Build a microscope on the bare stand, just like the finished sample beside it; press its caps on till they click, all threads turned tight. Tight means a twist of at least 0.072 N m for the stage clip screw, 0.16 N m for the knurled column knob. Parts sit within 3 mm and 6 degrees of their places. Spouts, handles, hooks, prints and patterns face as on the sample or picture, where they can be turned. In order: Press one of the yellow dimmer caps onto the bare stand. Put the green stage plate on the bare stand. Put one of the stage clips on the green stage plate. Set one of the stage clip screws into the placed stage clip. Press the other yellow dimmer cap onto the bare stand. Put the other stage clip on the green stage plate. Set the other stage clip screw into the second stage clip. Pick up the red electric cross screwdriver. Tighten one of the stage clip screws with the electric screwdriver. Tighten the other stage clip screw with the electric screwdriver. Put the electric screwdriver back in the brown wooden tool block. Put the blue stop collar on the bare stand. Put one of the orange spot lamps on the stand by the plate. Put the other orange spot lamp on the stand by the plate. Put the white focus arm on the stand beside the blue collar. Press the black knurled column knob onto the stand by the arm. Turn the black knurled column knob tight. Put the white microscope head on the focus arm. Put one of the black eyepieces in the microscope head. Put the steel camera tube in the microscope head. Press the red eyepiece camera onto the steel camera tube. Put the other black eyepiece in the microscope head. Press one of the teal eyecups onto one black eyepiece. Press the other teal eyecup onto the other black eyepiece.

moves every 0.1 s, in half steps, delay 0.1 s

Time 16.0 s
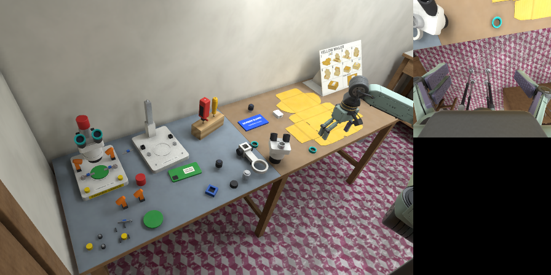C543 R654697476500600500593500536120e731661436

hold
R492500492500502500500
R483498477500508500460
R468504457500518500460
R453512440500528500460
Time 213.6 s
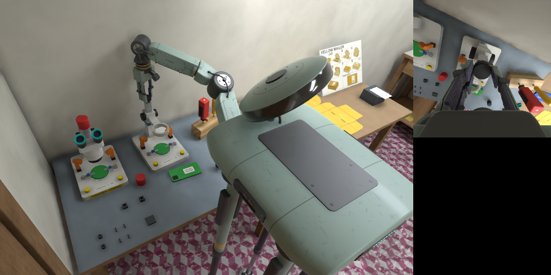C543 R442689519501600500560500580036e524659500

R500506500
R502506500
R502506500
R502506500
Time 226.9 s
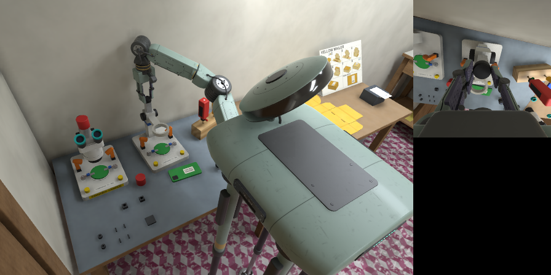C543 R442690519501600499582500558036e522665502

R498500500502616498500
R498500500502616498500
R498500500502616498500
R498500500502614498500
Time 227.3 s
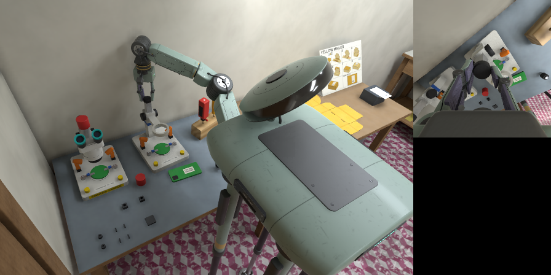C543 R442690519501600499598499480036e524662501

R496500500502614498500
R496500500502614498500e503474488
R496500500502614500500
R496500500502608500500
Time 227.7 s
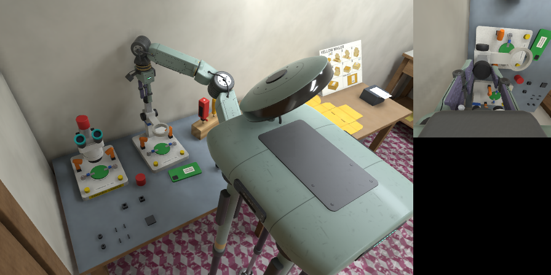C543 R442690519502600500553499415036e525658499

R496500502502596500500
R496500502502558500500
R496500502502524502500
hold
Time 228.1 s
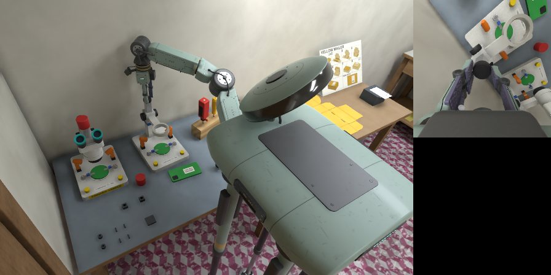C543 R442690518502600499491499400036e525654498

hold
R500500500500500500500
hold
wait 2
R498500502500492500511
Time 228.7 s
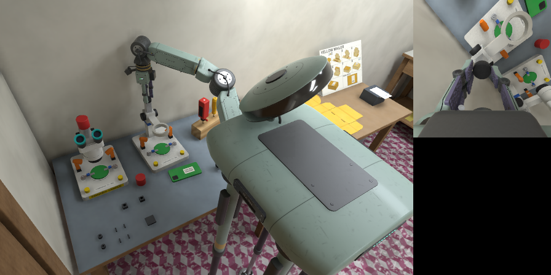C543 R442690518502600499489499401036e525654498

R496500502500476500500
R496502502500442502500
R498502500500408502500
R500500500500390500500
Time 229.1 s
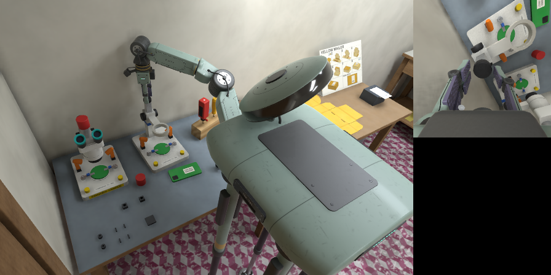C543 R442691519501600499517499401047e525655498

R500500500498384500500
R500500500498386500500
R500500500498386500500
R500500500500388500500
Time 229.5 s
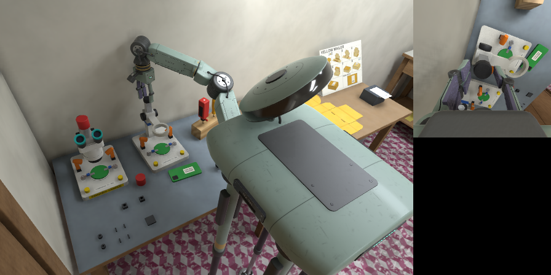C543 R442691519502600499588498453047e524660500

R500500500498384502500
R500500500498386500500
R500500500498384500500
R500500500500384500500
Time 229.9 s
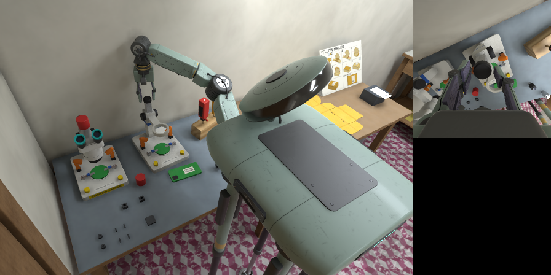C543 R442690519502600499594499533047e522663502

R500500500498384502485
R500500500498394500500
R500502500500406500500
R500502500500448500500
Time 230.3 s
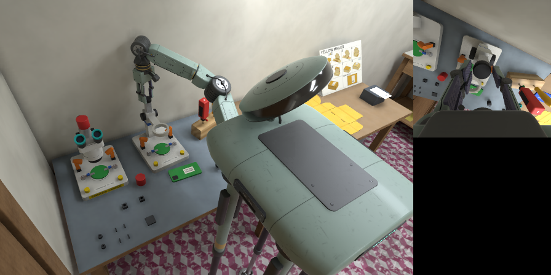C543 R442690519501600499546500589037e522666502

R500500500500498500500
R500500500500552500500
R500500500502592500495
R500500500502612498500
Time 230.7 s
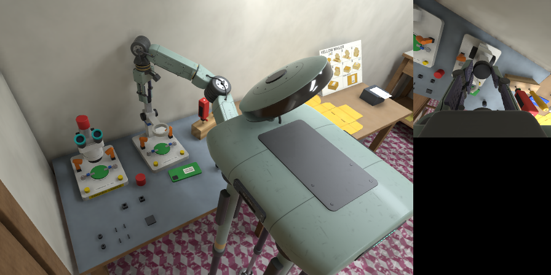C543 R442690519501600499559500580037e522666502

R500500500502616498500
R500500500502614498500
R500500500502616498500
R500500500502616498500
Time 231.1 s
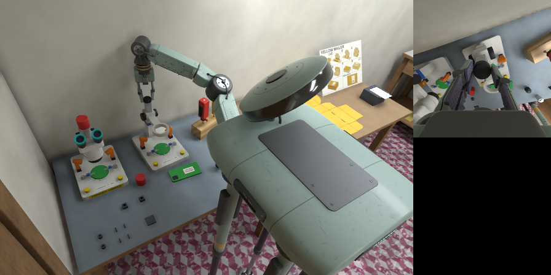C543 R442691519501600499600499501037e523662501

R498500500502616498500
R498500500502616498500
R498500500502614498500
R496500500502614498500
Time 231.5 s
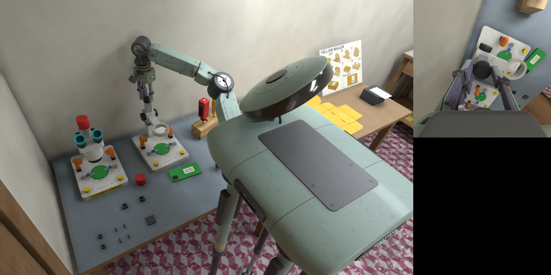C543 R442691519501600499569499428037e525659500

R496500500502614498500
R496500500502610500500
R496500502502596500510
R496500502500554502500
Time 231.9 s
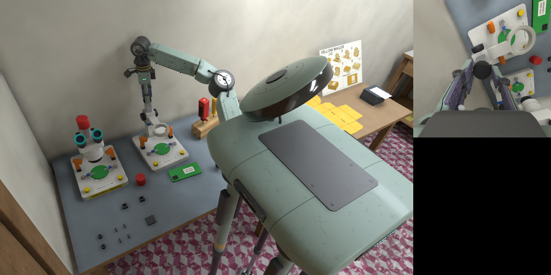C543 R442691518502600499508499400037e525656499

R496500502500502502500
R500500500500448500500
R500500500500408500500
R500500500500388500500
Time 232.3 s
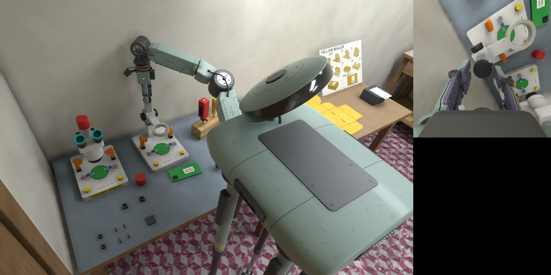C543 R442690519502600499517499401047e525656499

R500502500498386502500
R500500500498386500500
R500500500498388500500
R500500500498384500500
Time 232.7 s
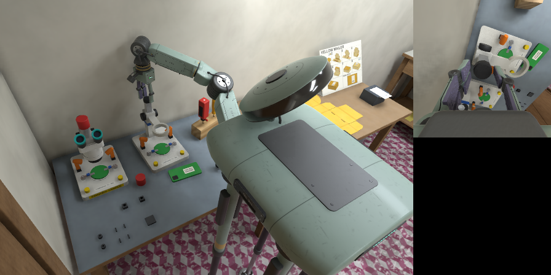C543 R442691519502600499583498445047e524660500

R500500500498384500500
R500500500500386502500
R500500500500386502500
R502500500498384500500
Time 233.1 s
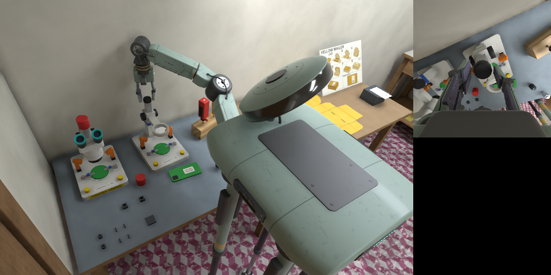C543 R442691519501600500594499534047e523664502

R500500500498388500485
R498502500498392500500
R500500500500406500500
R500500500500450500500
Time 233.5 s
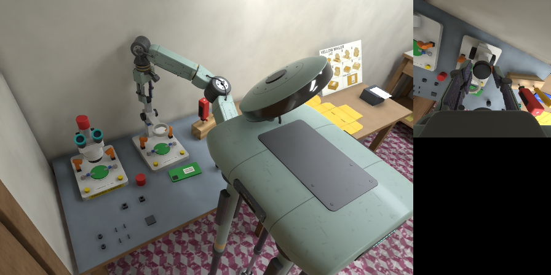C543 R442691519501600499546500589037e521667503

R500500500500498500500
R500500500500552500500
R500500500502592500500
R500500500502610498500
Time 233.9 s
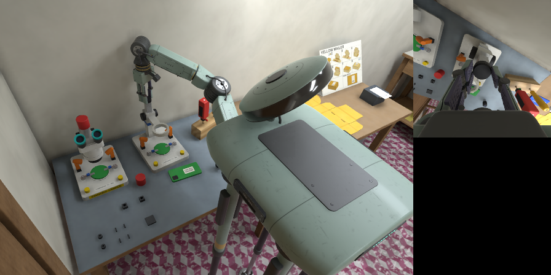C543 R442691519501600499560500580037e522666503

R500498500502614498500
R500498500502614498500
R500498500502614498500
R500498500502614498500
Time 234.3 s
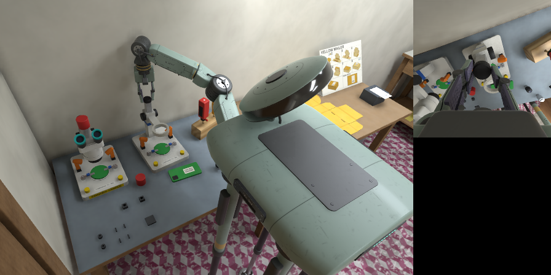C543 R442691519501600499599499511037e523664502

R498498498502616498500
R498498498502616498500
R498498500502612498500
R496498500502614498500
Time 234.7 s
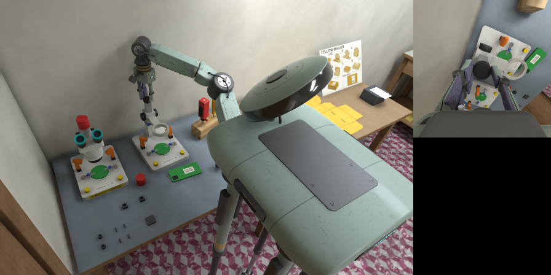C543 R442691519501600499576499435037e524661501

R496498500502616498500
R496498500502610500500e503474488
R496498502502594500500
R496498502502558500500
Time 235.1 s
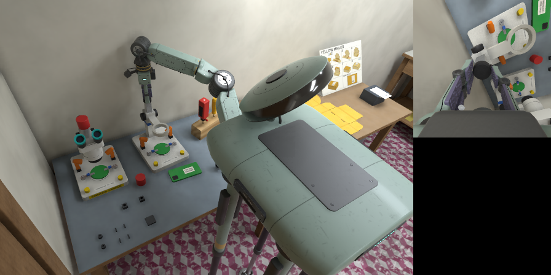C543 R442691518502600499507499400037e525656499

R496498502502522502500
hold
hold
R500500500500500500500
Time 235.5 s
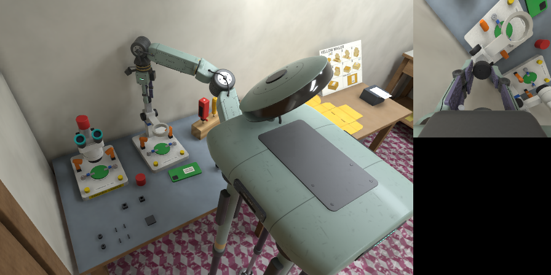C543 R442691518502600499489499401037e525655498

hold
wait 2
R498500502500492500510
R496500502500478500500
R496500502500442502500
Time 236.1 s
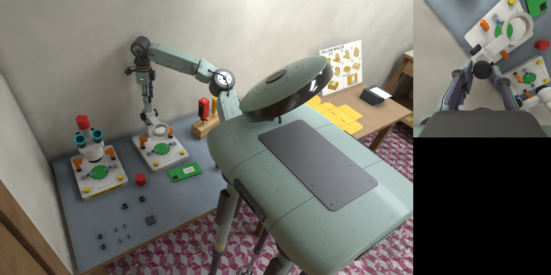C543 R442691519502600499493499400041e525655498

R498500500500406502500
R500500500500390500500
R500500500498386500500
R500500500498384500500
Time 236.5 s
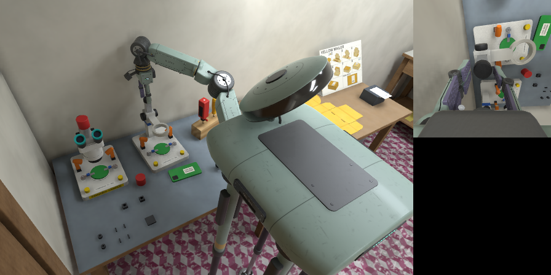C543 R442691519501600500555499416047e524658500

R500500500498386500500
R500500498498386500500
R500500500498384500500
R500500500498384502500
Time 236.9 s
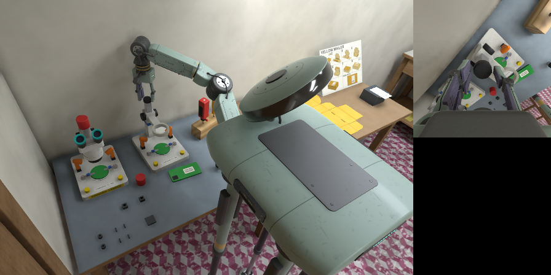C543 R442691519502600499599498483047e523662501

R500500500500386502500
R500500500500386500500
R500500500500388500485
R500500500498394500500
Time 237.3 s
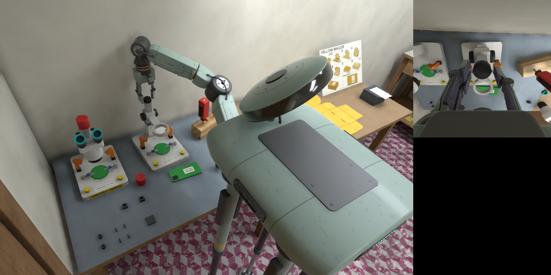C543 R442691519501600500573499568046e522665502

R502502500498406500500
R500500500500448500500
R500500500500498500500
R500500500500552500500
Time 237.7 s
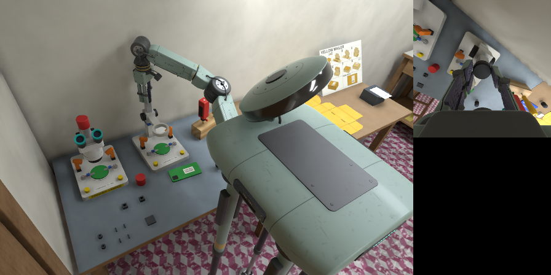C543 R442691519501600500540500592037e522667503

R500500500500592500500
R500500500502612498500
R500500500502616498500
R500500500502616498500
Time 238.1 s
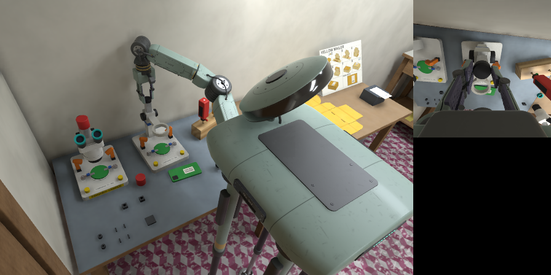C543 R442691519501600499587499549036e522665502

R500500500502614498500
R498500500502612498500
R498500500502612498500
R498500500502616498500
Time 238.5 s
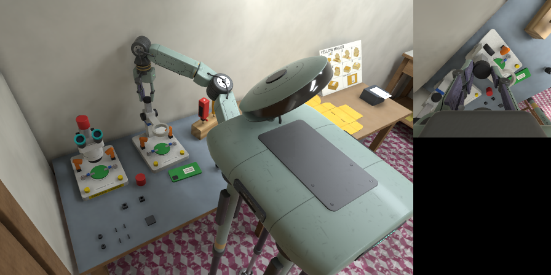C543 R442691519501600499596499471036e524662501

R498500500502616498500
R498500500502616498500
R496500500502612498500
R496500502502606500500
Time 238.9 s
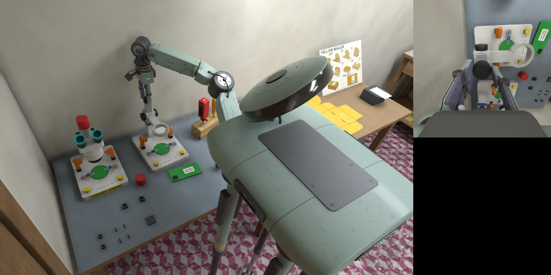C543 R442691518502600499543499410036e525658500

R496500502502592500510
hold
R498500502502504500500
R500500500500448502500
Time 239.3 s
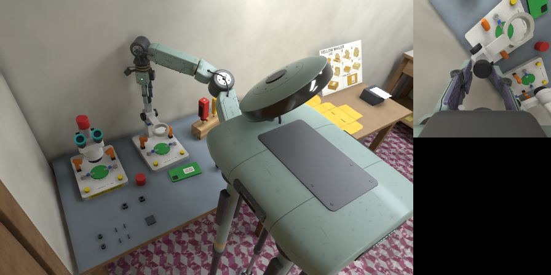C543 R441691519502600499496500400047e525656498

R502500500498408502500
R500502500498390500500
R500500500500384500500
R500500500498384500500
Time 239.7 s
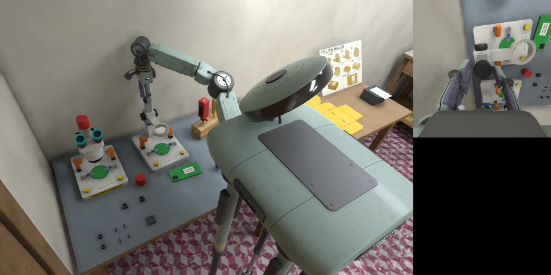C543 R442691519501600499562499422047e524659500

R500500500498384500500
R498500500498386500500
R500500500500386500500
R500500500498386502500
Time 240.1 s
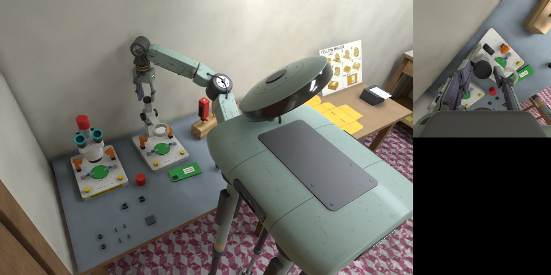C543 R442691519502600499599498483047e523662501

R500502500498386502500
R500502500498384500500
R500500500500388500486
R500500500500394500500
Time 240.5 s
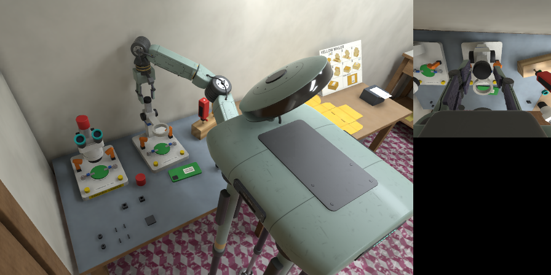C543 R442691519501600499580499560047e522665502

R500500500500404500500
R500500500
R500500500500498500500
R500500500500552500500
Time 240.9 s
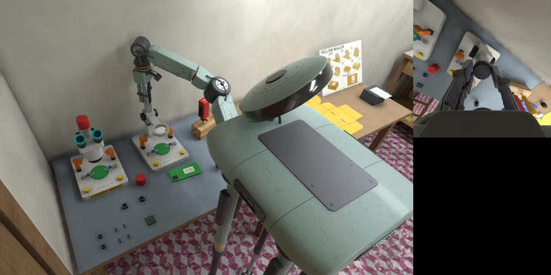C543 R442691519501600500540500592037e522667503

R500500500500592500495
R500500500500610500500
R500500500502616500500
R500500500502616498500
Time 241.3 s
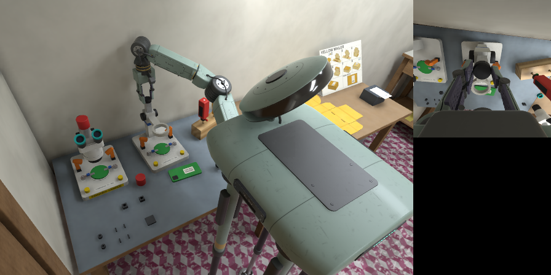C543 R442691519501600499587499550037e522665502

R500500500502614498500
R500500500502614498500
R498498500502614498500
R498498500502614498500
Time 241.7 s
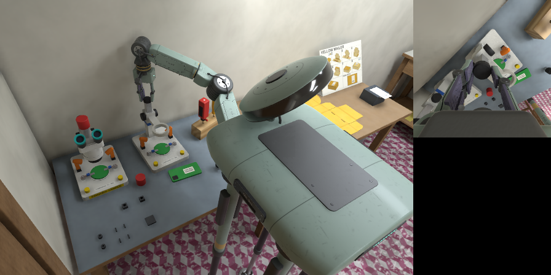C543 R442691519501600499592499461036e524662501

R498498500502614498500
R498498500502614498500
R496498500502612500500
R496498500502610500500
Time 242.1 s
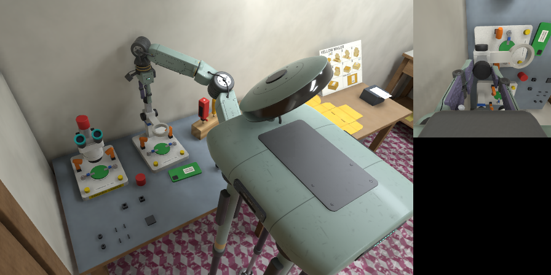C543 R442691519502600499544499410036e524659500

R496498502502598500500
R496498502502558500500
R496498502502524502500
hold
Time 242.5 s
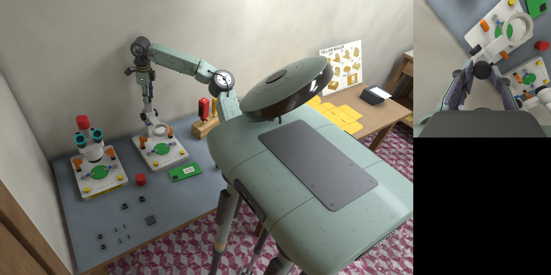C543 R442691518502600499489499401036e525656499

hold
R500500500500500500500
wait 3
R498500502500490500510
R496500502500476502500
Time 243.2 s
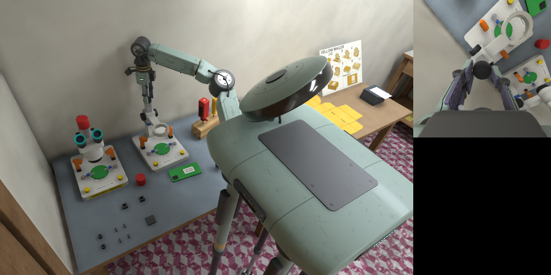C543 R442691518502600499489499401036e525656499

R496500502500442502500
R500500500500408500500
R500500500500388500500
R500500500498388502500
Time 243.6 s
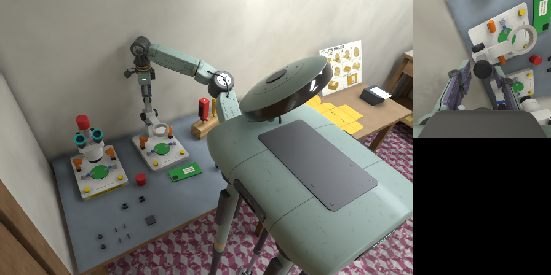C543 R442691519502600500536499407047e524659500

R500500500498384500500
R500500500498386500500
R498500500500386500500
R500500500498386502500
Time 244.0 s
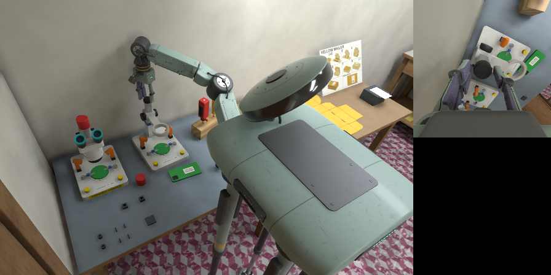C543 R442691519502600499589498454047e523662501

R500500500498384502500
R500502500498388500500
R500500500500388500500e500496498
R500500500500386500486
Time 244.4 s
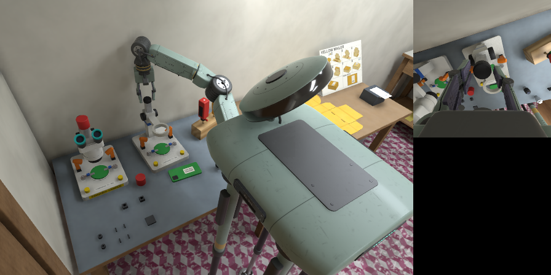C543 R442691519501600499594499533047e522665502

R502498500500390500500e502496498
R500500500498404500500
hold
R500500500500498500500
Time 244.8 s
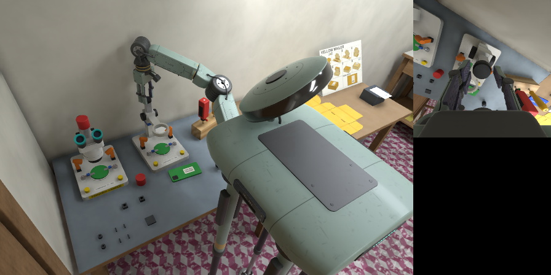C543 R442691519502600499540500591047e522665502

R500500500502552500500
R500500500502592500500
R500500500502612500500
R500500500500616500500
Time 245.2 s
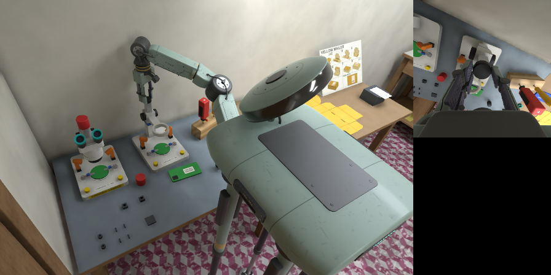C543 R442691519501600500568499574037e523663502

R500500500502616500500
R498500500502616498495
R498500500502614498500
R498500500502614498500
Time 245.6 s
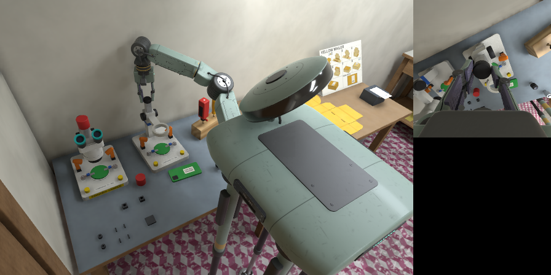C543 R442691519501600499599499490037e524660500

R498500500502614498500
R498500500502616498500
R498500500502616500500
R498500502502614500500
